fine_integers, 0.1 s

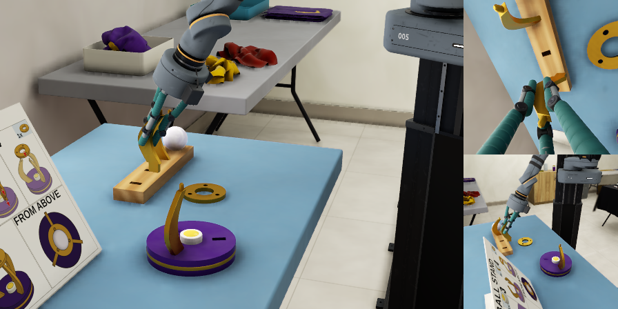R 529 -392 124, 19 -45 -88, -74 52 -42, 17. Camera 1404 788 614, -65 -68 -34, -73 69 2
52882,-39160,12353,13178,-27114,7759,1697

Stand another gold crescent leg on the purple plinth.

55126,-34488,12453,11516,-27574,7653,0
